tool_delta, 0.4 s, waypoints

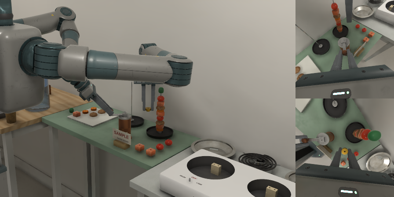R 14 580 1587, 1 100 0, 100 -1 0, 26. L -161 608 1601, 66 74 11, 17 0 -99, 19. Camera 746, 1 32 95, 100 -2 0

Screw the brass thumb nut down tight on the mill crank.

R525400497502500455474 L500500500500500500481
